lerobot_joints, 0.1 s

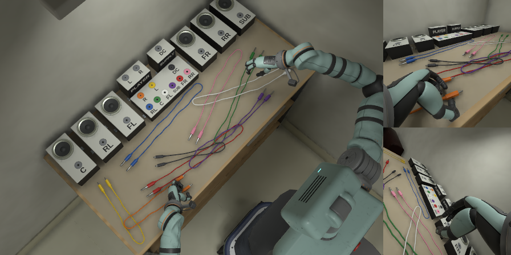R joints 42 82 -10 109 105 -66 23, 560 -314 228, 22 13 -97, 84 48 25, 23, tips 13 22 105, 18 57 105, 4 57 105. L joints 33 56 -31 116 78 -59 69, 480 137 16, -20 -59 -78, -98 17 12, 16, tips 13 -18 91, 14 -58 92, 5 -36 62. Torso joints 161. Base. Camera 289 304 1421, 23 -25 -94, -73 -68 0
{"right_j1.pos": 42.3, "right_j2.pos": 82.4, "right_j3.pos": -9.8, "right_j4.pos": 108.9, "right_j5.pos": 104.8, "right_j6.pos": -66.0, "right_j7.pos": 22.6, "right_grip.pos": 28, "right_thumb_x.pos": 12.9, "right_thumb_y.pos": 22.0, "right_thumb_z.pos": 104.7, "right_index_x.pos": 17.7, "right_index_y.pos": 57.1, "right_index_z.pos": 105.1, "right_middle_x.pos": 3.5, "right_middle_y.pos": 57.1, "right_middle_z.pos": 105.4, "left_j1.pos": 33.4, "left_j2.pos": 56.3, "left_j3.pos": -31.1, "left_j4.pos": 116.1, "left_j5.pos": 77.8, "left_j6.pos": -59.0, "left_j7.pos": 68.6, "left_grip.pos": 20, "left_thumb_x.pos": 13.5, "left_thumb_y.pos": -18.2, "left_thumb_z.pos": 90.9, "left_index_x.pos": 14.1, "left_index_y.pos": -57.6, "left_index_z.pos": 91.7, "left_middle_x.pos": 5.0, "left_middle_y.pos": -36.4, "left_middle_z.pos": 62.3, "t1.pos": 160.9, "forward.pos": 0.0, "left.pos": 0.0, "turn_left.pos": 0.0}

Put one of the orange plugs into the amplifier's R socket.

{"right_j1.pos": 42.3, "right_j2.pos": 82.4, "right_j3.pos": -9.8, "right_j4.pos": 108.9, "right_j5.pos": 104.8, "right_j6.pos": -66.0, "right_j7.pos": 22.6, "right_grip.pos": 28, "right_thumb_x.pos": 12.7, "right_thumb_y.pos": 22.0, "right_thumb_z.pos": 104.7, "right_index_x.pos": 17.7, "right_index_y.pos": 56.9, "right_index_z.pos": 104.5, "right_middle_x.pos": 3.5, "right_middle_y.pos": 56.5, "right_middle_z.pos": 105.4, "left_j1.pos": 32.7, "left_j2.pos": 55.9, "left_j3.pos": -31.0, "left_j4.pos": 116.3, "left_j5.pos": 76.5, "left_j6.pos": -58.4, "left_j7.pos": 68.3, "left_grip.pos": 17, "left_thumb_x.pos": 13.7, "left_thumb_y.pos": -20.8, "left_thumb_z.pos": 90.8, "left_index_x.pos": 14.0, "left_index_y.pos": -57.2, "left_index_z.pos": 91.7, "left_middle_x.pos": 5.0, "left_middle_y.pos": -36.6, "left_middle_z.pos": 62.6, "t1.pos": 160.9, "forward.pos": 0.1, "left.pos": 0.0, "turn_left.pos": 0.0}
